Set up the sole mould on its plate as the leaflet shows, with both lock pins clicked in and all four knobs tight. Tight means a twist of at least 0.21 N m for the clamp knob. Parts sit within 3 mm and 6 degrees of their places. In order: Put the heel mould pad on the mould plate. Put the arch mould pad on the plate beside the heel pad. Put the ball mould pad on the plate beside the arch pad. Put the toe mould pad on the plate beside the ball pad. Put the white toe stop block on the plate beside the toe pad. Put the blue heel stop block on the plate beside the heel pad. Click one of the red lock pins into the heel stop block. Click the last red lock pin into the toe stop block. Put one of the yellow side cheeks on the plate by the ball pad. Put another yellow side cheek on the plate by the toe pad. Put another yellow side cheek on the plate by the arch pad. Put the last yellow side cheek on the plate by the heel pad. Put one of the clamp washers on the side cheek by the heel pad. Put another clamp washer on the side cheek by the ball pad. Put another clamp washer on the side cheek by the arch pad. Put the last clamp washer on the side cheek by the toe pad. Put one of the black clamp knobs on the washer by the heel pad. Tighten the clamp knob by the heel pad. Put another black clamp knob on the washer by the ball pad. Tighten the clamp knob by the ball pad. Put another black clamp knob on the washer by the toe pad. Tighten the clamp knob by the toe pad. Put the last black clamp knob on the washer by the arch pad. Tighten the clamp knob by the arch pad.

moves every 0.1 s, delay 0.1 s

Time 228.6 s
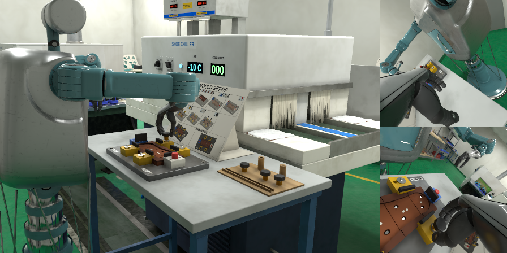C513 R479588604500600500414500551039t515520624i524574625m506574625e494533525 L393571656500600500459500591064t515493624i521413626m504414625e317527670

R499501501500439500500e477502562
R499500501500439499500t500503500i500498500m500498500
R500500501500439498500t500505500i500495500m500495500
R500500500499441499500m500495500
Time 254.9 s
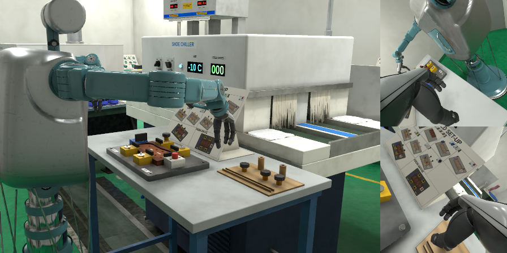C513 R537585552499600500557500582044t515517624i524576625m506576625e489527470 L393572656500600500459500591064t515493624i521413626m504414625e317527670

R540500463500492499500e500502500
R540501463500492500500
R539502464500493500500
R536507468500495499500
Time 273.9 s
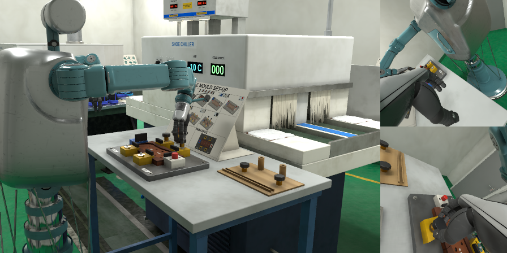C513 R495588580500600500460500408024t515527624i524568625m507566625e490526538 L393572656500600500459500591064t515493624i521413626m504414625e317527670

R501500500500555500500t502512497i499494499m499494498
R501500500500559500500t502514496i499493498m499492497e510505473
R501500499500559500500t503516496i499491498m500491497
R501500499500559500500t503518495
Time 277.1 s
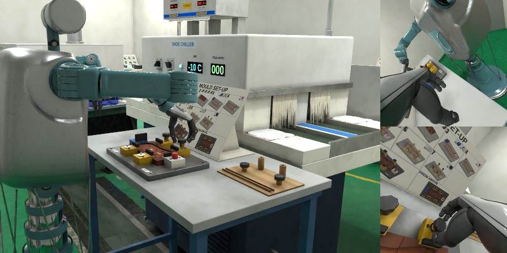C513 R495588580500600500589500546039t515520624i524574625m506573625e497530499 L393572656500600500459500591064t515493624i521413626m504414625e317527670

R501500499500441500500e492491454
R501500500500448501500e493487470
R500499501501454501500e495484482
R500500500501458501500e498480495
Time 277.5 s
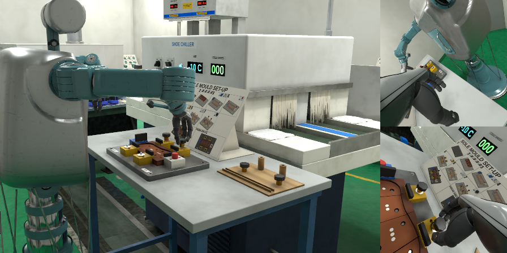C513 R495589579500600499531501595039t515520624i524574625m506573625e495525486 L393572656500600500459500591064t515493624i521413626m504414625e317526670

R502500500501462500500
R503499501501465500500
R502499501501465500500
R500500501500461500500
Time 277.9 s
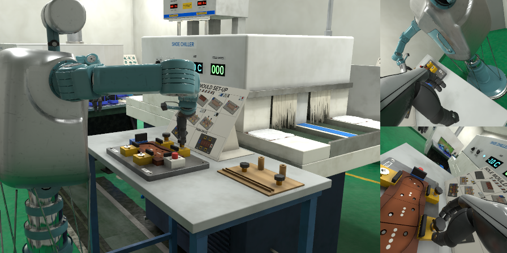C513 R496588580501600500478500598039t515520624i524574625m506573625e495523488 L393572656500600500459500591064t515493624i521413626m504414625e317527670

R500500501500456500500e506513525
R500500502500451501500
R500500501500445500500
R499500501500441500500e502507555
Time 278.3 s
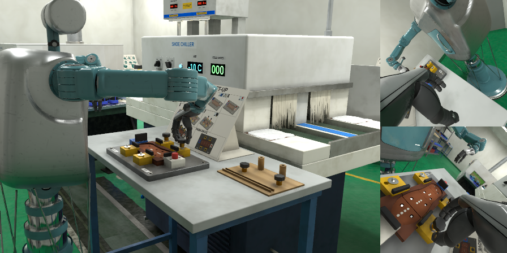C513 R496588580500600500420500560039t515520624i524574625m506574625e497529501 L393572656500600500459500591064t515493624i521413626m504414625e317527670

R499500501500439500500
R499500501500438499500e494500561
R499501501499438499500
R500500500499439499500t500505500i500495500m500496500e488495551
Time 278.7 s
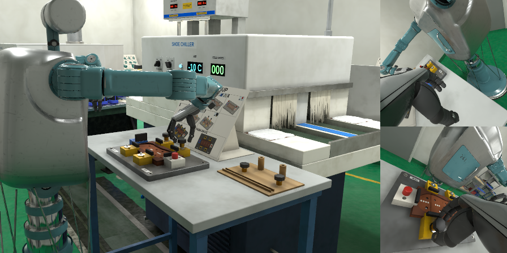C513 R495588580499600501403500476039t515520624i524574625m506574625e495530525 L393572656500600500459500591064t515493624i521413626m504414625e317527670

R499500500499439498500t500506500m500495500
R500499500499447498500i500495500m500495500e489486528
R500500500499466498500t500505500i500494500m500495500
R501500499499486499500t500504500m500495500
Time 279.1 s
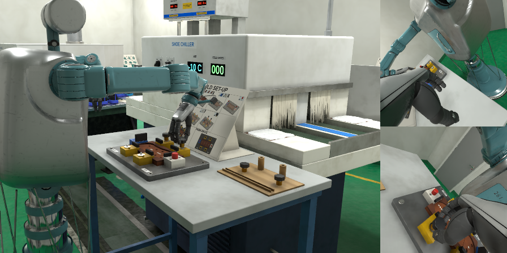C513 R494588581499600500443500418028t515526624i524569626m506568625e490526537 L393572656500600500459500591064t515493624i521413626m504414625e317527670

R501501499500499499500t500501500i500498500m500499500
R502501500500513499500t501508498i499496499m500498499
R502501500500536499500t502516495i499493497m500495497e506502488
R502501500500553500500t502519494i499490497m500492496
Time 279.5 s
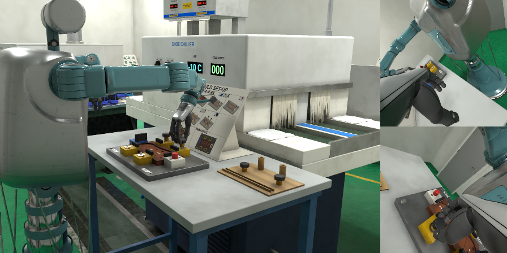C513 R495588580500600500427501431024t514527624i524568626m506566625e491527535 L393572656500600500459500591064t515493624i521413626m504414625e317527670

R501500499500560500500t503517495
R501500499500562500500t503518495i498489497m500491497
R501500499500562501500e510501444
R501500499501562501500t504518495
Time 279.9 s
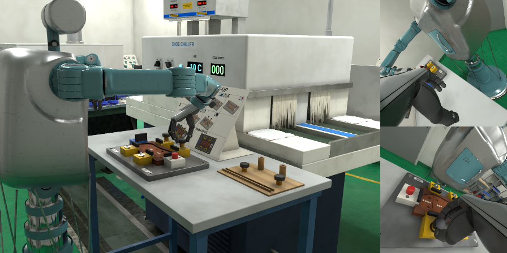C513 R495589580501600499401501512023t514528624i524567625m506566624e497529517 L393572656500600500459500591064t515493624i521413626m504414625e317527670

R501500498501562500500e502494439
R500500498501559500500
R500500499501553500500e495488456
R500500499501548501500
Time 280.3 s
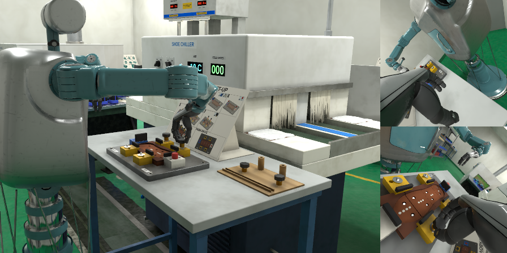C513 R496589580501600499443501582023t514528624i524567625m506565625e497525495 L393572656500600500459500591064t515493624i521413626m504414625e317527670

R500500499501543500500e494480477
R499500499501538500500
R499500499501534500500
R498500499500533501500e498499492
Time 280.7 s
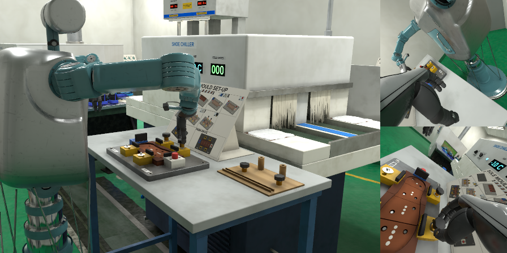C513 R496589580501600500497500600023t515528624i524567625m506565625e495517488 L393572656500600500459500591064t515493624i521413626m504414625e317527670

R498500499500535501500e500519493
R498500500500539500500e502530497
R499500500500542500500e503534506
R499500500500549500500t505518494i499489497
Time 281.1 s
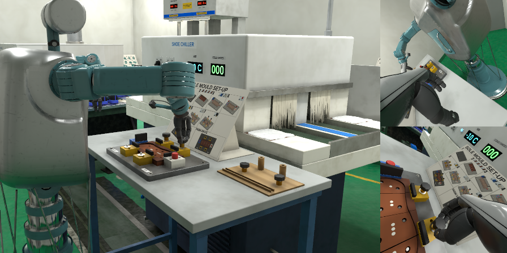C513 R495589579500600499550501587023t514528624i524567625m506565625e495527487 L393572656500600500459500591064t515493624i521413626m504414625e317527670

R499500500500556500500t504515496i499491498m499493498
R498500501500561499500t501506499i499497499m500497499
R498500501500559499500t499500500i499501500m500501500
R499500501500539499500t499499500i500501500m500502500
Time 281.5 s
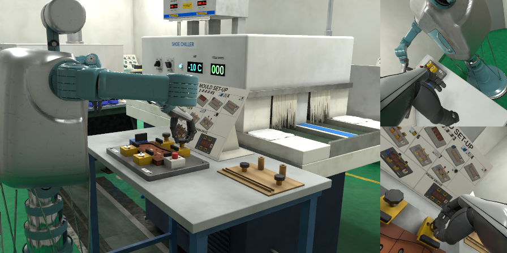C513 R495589579500600501598500521025t514527624i524568625m506566625e497533506 L393572656500600500459500591064t515493624i521413626m504414625e317527670

R499500500499516500500t500499500i500502500m500502500
Rt501498500i500503500m500502500
Rt502495500i500505500m500505500
Rt502494500i500505500m500505500
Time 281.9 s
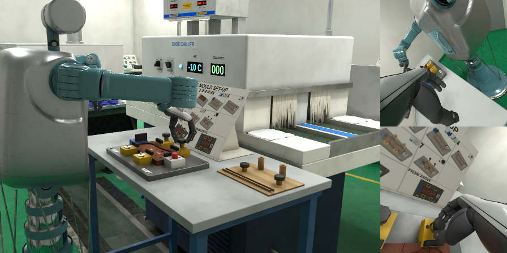C513 R495588580500600500600500507030t514524624i524571625m506569625e497534510 L393572656500600500459500591064t515493624i521413626m504414625e317527670

Ri500503500m500504500
Ri500501500m500502500
R500500500500483500500
R501500500500460500500m500501500
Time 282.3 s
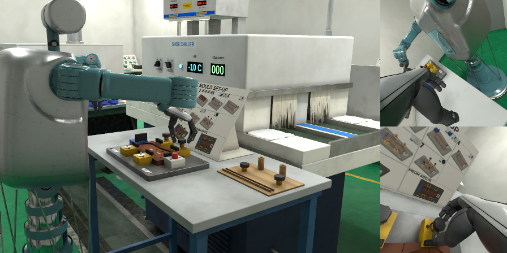C513 R495589580500600500599500516038t515520624i524574625m506573625e497534508 L393572656500600500459500591064t515493624i521413626m504414625e317527670

R501500499500445500500e497491447
R501500499500441500500
R501499500501445500500e492490458
R501499500501451500500e494486472
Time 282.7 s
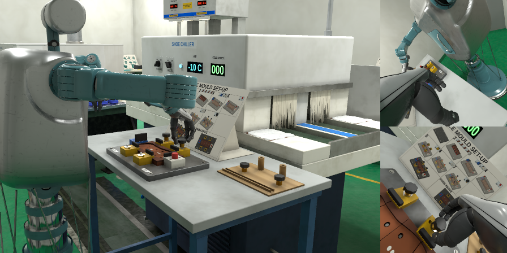C513 R495589579500600499557501582039t515520624i524574625m506574625e496531489 L393571656500600500459500591064t515493624i521413626m504414625e317527670

R501499500501455501500
R502499500501458501500
R502498501502460500500
R502499501501460500500
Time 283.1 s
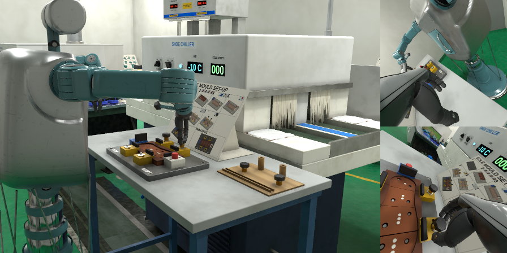C513 R495589579500600499499501600039t515520624i524574625m506574625e495527485 L393572656500600500459500591064t515493624i521413626m504414625e317527670

R501500502500457500500e504515517
R500500501500454500500
R500500501500450501500
R500500501500445500500
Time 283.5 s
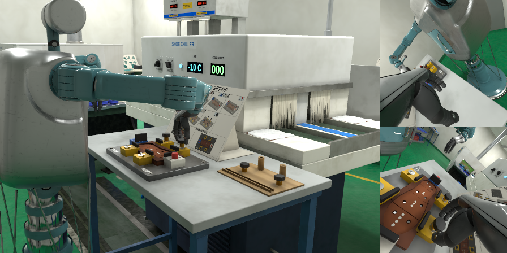C513 R496589580500600499438501578039t515520624i524574625m506574625e497533495 L393572656500600500459500591064t515493624i521413626m504414625e317527670

R499500502500442500500
R499500501500441500500e500500558
R499500501500441500500
R500500500500441499500
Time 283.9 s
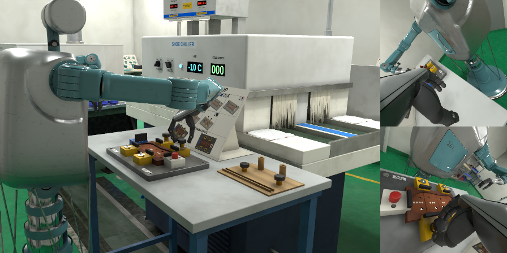C513 R495589580499600501400499504039t515520624i524574625m506574625e496535518 L393572656500600500459500591064t515493624i521413626m504414625e317527670

R499500500499441498500e489489550
R499500500499440498500e488479544
R500499500499440498500t500505500i500495500m500495500e488473536
R501500500499441498500m500491500e490475525
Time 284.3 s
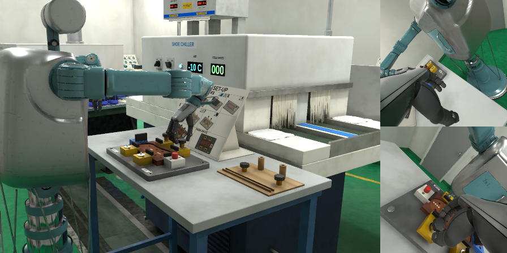C513 R494589580499600501432500427038t515520624i524573625m506573625e491528535 L393572656500600500459500591064t515493624i521413626m504414625e317527670

R501500500499452499500i500495500m500496500
R500500499499472500500t500504500i500495500m500495500
Rt500504500i500495500m500497500
R501500500500502499500i500499500
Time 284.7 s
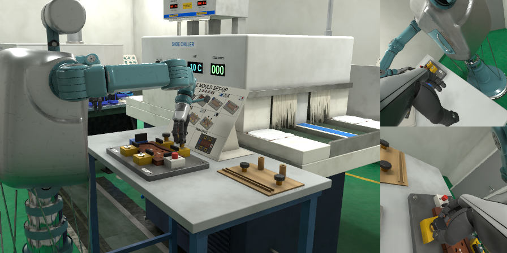C513 R494589580499600500472499404026t515525624i524568626m506566625e489524539 L393572656500600500459500591064t515493624i521413626m504414625e317527670

R501500501500518499500i500498499m500499499
R501500501501539500500t501510497i499495498m500496498e504506493
R502500500501553500500t502516496i499491498m500493497
R501500500500558500500t502513496i499492498e510506476
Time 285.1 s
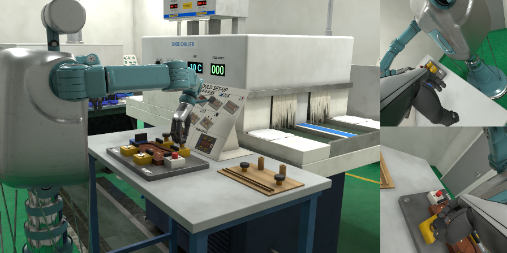C513 R495589580500600500431500428024t514528624i524567625m506566625e491527536 L393572656500600500459500591064t515493624i521413626m504414625e317527670

R501500499500559500500t503513496i499491498
R501500499500560500500t504515495i498491497m500492497
R501500499500560501500t504516495i498490497
R501500499500559501500e507498443
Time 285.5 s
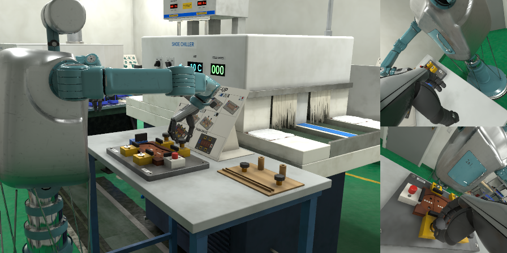C513 R495589580500600500400501506023t514528624i524567625m507565625e496529518 L393572656500600500459500591064t515493624i521413626m504414625e317527670

R501500499501559500500
R501500498501560500500e499490443
R500500498501556500500
R500499498501548500500
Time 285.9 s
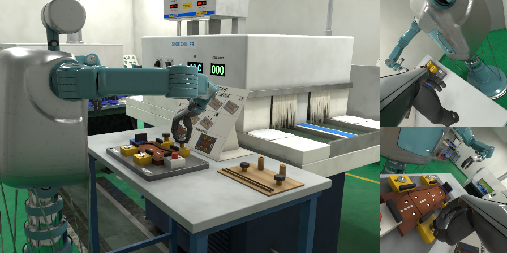C513 R496589580501600499438501579023t515528623i524567625m507565624e497525496 L393572656500600500459500591064t515493624i521413626m504414625e317527670

R500500498501542500500e494482473
R499500499500539500500
R499500499500535500500
R498500499501532501500e497492493
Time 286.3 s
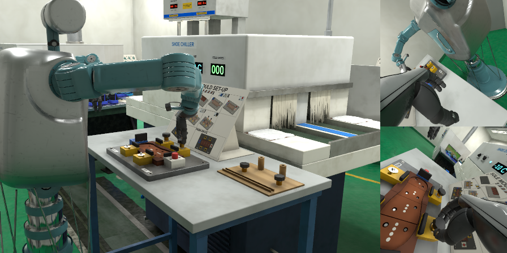C513 R496589580500600499491501600023t515528624i524567625m507565624e495517489 L393572656500600500459500591064t515493624i521413626m504414625e317527670

R498500499501532500500e499509492
R498500499500536500500e501523494
R498500499500541500500e502530500
R498500500500545500500
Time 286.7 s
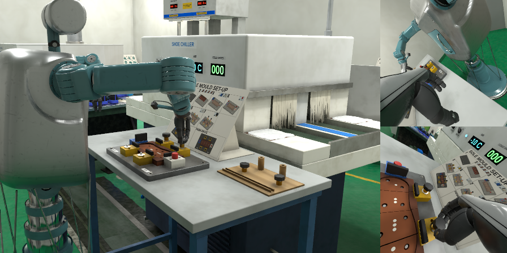C513 R495589579500600499542501591023t515528623i524567625m507565625e495524487 L393571656500600500459500591064t515493624i521413626m504414625e317527670

R498500500500551500500
R498500501500556499500t503511497i499494498m499495498
R498500501500559499500t501503500i500499500m500499500
R498499501500552499500t500499500i500501500m500501500e502506552
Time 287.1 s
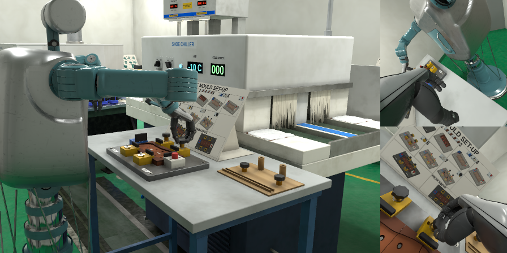C513 R495589579499600501594500534024t514527624i524567625m506565624e497529503 L393572656500600500459500591064t515493624i521413626m504414625e317527670

R499499501499531499500t500499500i500502500m501502500
Rt501499500i500502500m500502500
R499500500t501498500i500503500m500502500
Rt501495500i500504500m500506500
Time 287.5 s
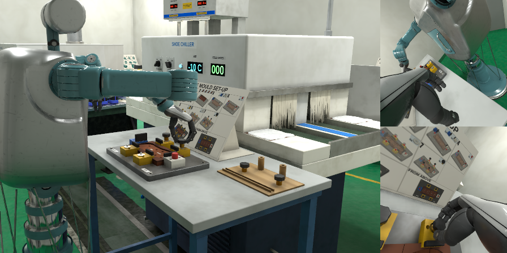C513 R495589580500600500600500507028t514525624i524569625m507568625e497530511 L393572656500600500459500591064t515493624i521413626m504414625e317527670

Rt501495500i500504500
hold
R500500499500493500500
R501500499500471501500
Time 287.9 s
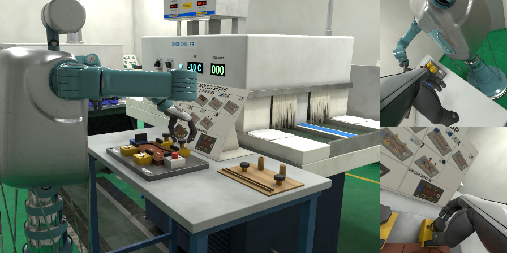C513 R495589580500600500599500511037t515520624i524573625m507573625e497530510 L393572656500600500459500591064t515493624i521413626m504414625e317527670

R501500500500450501500e499493450
R501500499500440500500
R500500499501440500500e492491451
R500500500501447500500
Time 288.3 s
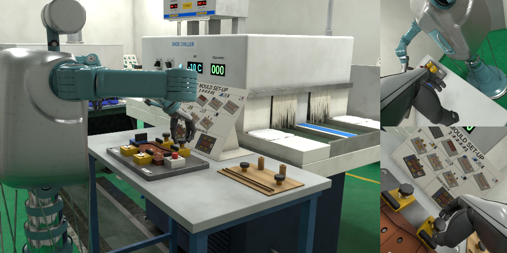C513 R495589579500600499563501578038t515520624i524573625m507573625e496527490 L393571656500600500459500591064t515493624i521413626m504414625e317527670

R501499500501454500500e495485482
R501500500501458501500e497477494
R502499501501462501500
R502498501501466500500
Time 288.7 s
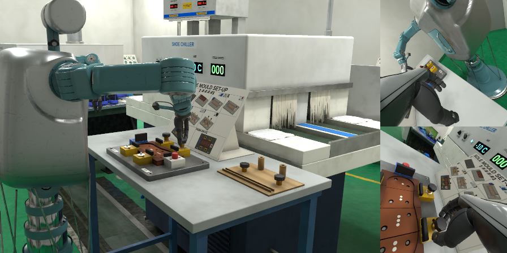C513 R495589579500600499505501600038t515520624i524573625m507573625e495520487 L393571656500600500459500591064t515493624i521413626m504414625e317526670

R501500501500466500500
R501500501500462500500
R500500501500457500500
R500500501500452500500e506514531
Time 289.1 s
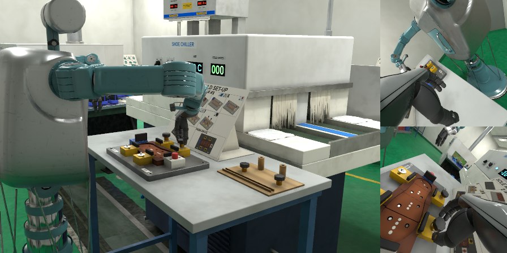C513 R496589580500600499452501588038t515520624i524573625m507573625e496526492 L393572656500600500459500591064t515493624i521413626m504414625e317526670

R500500501500446500500
R500500502500441500500e503508553
R499500501500439500500
R499500501500439500500e494502560
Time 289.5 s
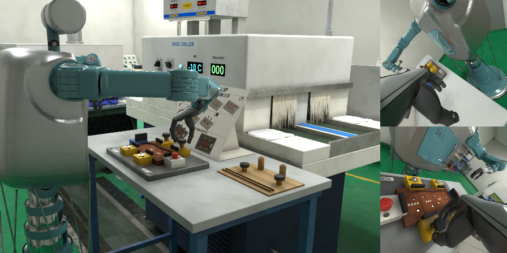C513 R495589580500600501403500524038t515520624i524573625m507573625e497530512 L393572656500600500459500591064t515493624i521413626m504414625e317527670

R499500501499439499500
R499500500499438498500t500502500i500498500m500497500e488496552
R499501500499438498500t500504500i500492500m500496500
R501500500499444499500i500496500e489490532
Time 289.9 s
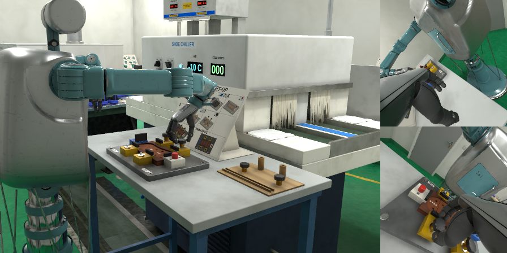C513 R495589580499600501420500439034t515522624i524571625m507571625e492529533 L393572656500600500459500591064t515493624i521413626m504414625e317527670

R501500500499463499500t500504500i499496500m500496500
R501499500499483498500i499501500m500496500e496489508
R501500499500497499500t500503500m500496500
R501500500500509499500m500497500
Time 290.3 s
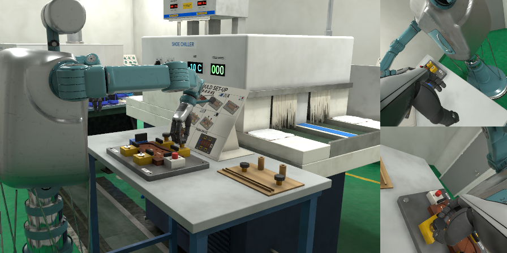C513 R495589580500600500445500417028t515525624i523569625m507567625e490525538 L393571656500600500459500591064t515493624i521413626m504414625e317527670

R501501500500531499500t500503500m500501500
R501501500500551500500i500498500m499498500e509504477
R502500499500560500500t501509498i500495499m499495498
R502500499500561500500t502515496i499492498m499491497
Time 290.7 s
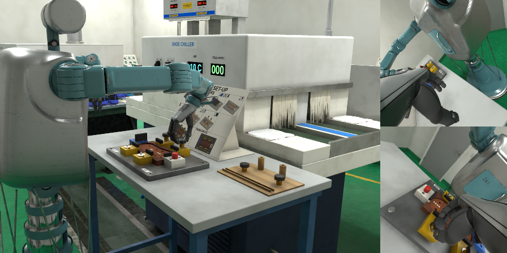C513 R495589580501600500407501464025t514527624i524569625m506567625e494527529 L393572656500600500459500591064t515493624i521413626m504414625e317527670

R501500499500562500500t503517495i499491498
R501500499501562501500t503517495i499491498m500490497e508499439
R501499499501562501500i499491498
R500499498501560500500
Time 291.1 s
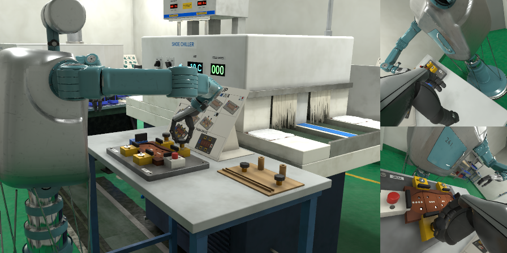C513 R495589580501600499414501550023t515528624i524567625m506565625e497527506 L393572656500600500459500591064t515493624i521413626m504414625e317527670

R500499498501555500500e495487452
R500500499501549501500
R500500499501544501500
R499500499501538500500e495478487
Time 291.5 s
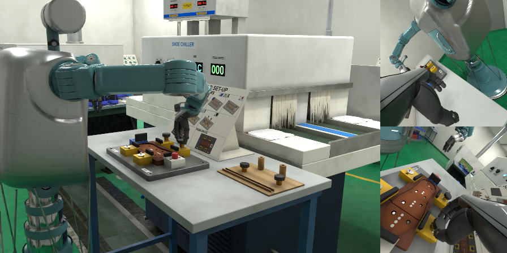C513 R496589580500600499469501595023t515528624i524567625m506565625e496521490 L393572656500600500459500591064t515493624i521413626m504414625e317527670

R499500499500533500500
R499500499500531500500e497491493
R498500499500533500500e499512492
R498500499500536500500e501525494 Le500501500
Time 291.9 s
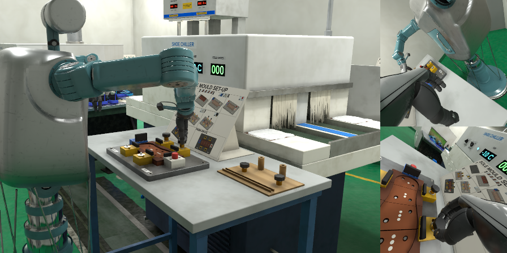C513 R495589580500600499517501599023t515528624i524567625m506565625e495518487 L393571656500600500459500591064t515493624i521413626m504414625e317526670

R498500500500539500500e503532501
R499500500500544500500e504533512
R499500500501552500500
R499500500501559500500t502510498i499495499m500495498
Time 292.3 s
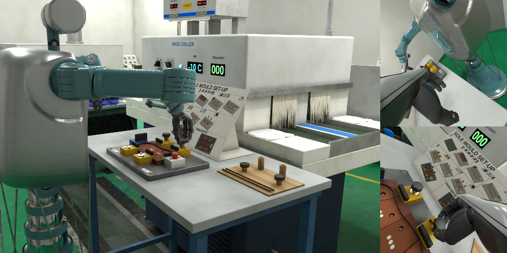C513 R495589579499600500573501569023t515528624i524567625m506565625e496529492 L393571656500600500459500591064t515493624i521413626m504414625e317527670

R499500501500562500500t500501500i500499500m500499500e506509556
R499500501499551499500t500499500i500501500m500501500
R499499501499527499500t500499500i500502500m500502500
R499500500t501499500i500503500m500502500
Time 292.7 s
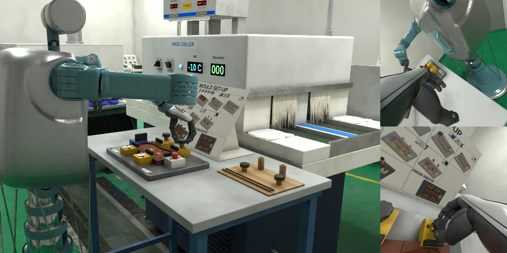C513 R495589580500600501600500508027t513525624i524568625m506567626e497533510 L393572656500600500459500591064t515493624i521413626m504414625e317527670

Rt501498500i500503500m500503500
Rt501495500i500505500m500507500
Rt501495500i500503500m500506500
Ri500502500
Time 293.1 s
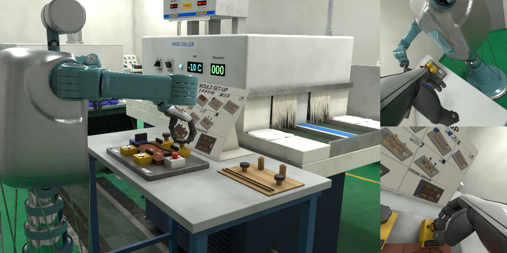C513 R495589580500600500600500507036t514522624i524573625m506573626e497533510 L393572656500600500459500591064t515493624i521413626m504414625e317527670

R500500500499493500500i500501500
R500500500500472500500
R501500499500452500500e498492454
R501499498500443500500
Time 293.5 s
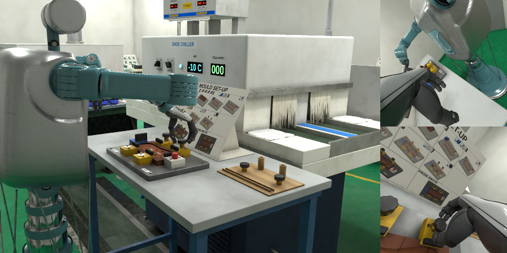C513 R495589580500600499590500543038t515520624i524574625m506574626e497531500 L393572656500600500459500591064t515493624i521413626m504414625e317527670

R501499499500443500500
R501500500501449500500e493490465
R501500500501454501500
R501499500501457501500
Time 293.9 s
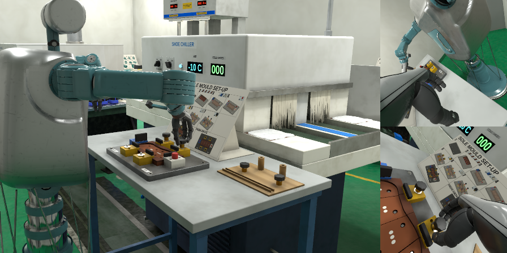C513 R495589579500600499536501593038t515520624i524574625m506574626e495527486 L393572656500600500459500591064t515493624i521413626m504414625e317527670

R502498501501460501500
R502498501501462500500
R501499502501461500500
R501500501500458500500
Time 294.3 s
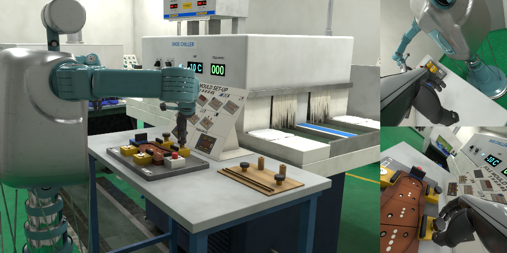C513 R495589580500600499480501598038t515520624i524574625m506574626e495528487 L393572656500600500459500591064t515493624i521413626m504414625e317527670

R500500501500456500500
R500500501500451500500
R500500501500445500500
R499500501500442500500
